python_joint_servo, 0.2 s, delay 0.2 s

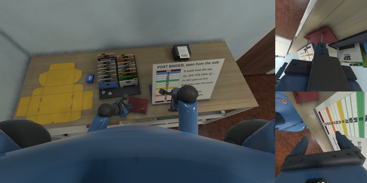R joints -4 -20 140 0 -108 103, 331 -197 163, 21 2 -98, 97 -16 20, 94. L joints -20 -28 123 21 -66 142, 323 48 78, 33 -47 -82, 81 58 0, 5. Torso joints 743. Base. Head 0 66. Camera 90 0 845, 41 0 -91, 0 -100 0
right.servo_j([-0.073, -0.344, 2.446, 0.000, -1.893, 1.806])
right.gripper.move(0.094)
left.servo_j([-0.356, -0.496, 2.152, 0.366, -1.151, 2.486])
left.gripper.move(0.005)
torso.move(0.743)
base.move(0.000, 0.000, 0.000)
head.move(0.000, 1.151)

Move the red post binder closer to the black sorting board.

left.servo_j([-0.356, -0.494, 2.118, 0.371, -1.123, 2.473])
left.gripper.move(0.030)
